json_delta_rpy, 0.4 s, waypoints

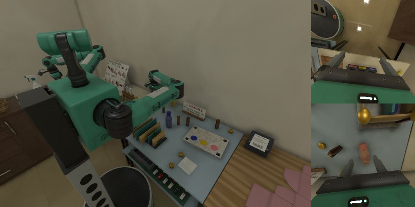R 633 104 114, 0 0 -100, -8 100 0, 62. L 81 684 268, 0 0 -100, 0 100 0, 110. Base. Camera -124 -667 772, 58 59 -56, 69 -72 -6

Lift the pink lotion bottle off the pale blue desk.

{"right": {"position": {"x": 31.4, "y": 1.6, "z": -53.6}, "rotation": {"roll": -0.1, "pitch": -0.5, "yaw": 1.2}}, "left": {"position": {"x": -0.2, "y": -0.2, "z": 0.1}, "rotation": {"roll": 0.0, "pitch": -0.1, "yaw": 0.0}}, "base": {"forward": 0.0, "left": -0.2, "turn_left": 0.0}}
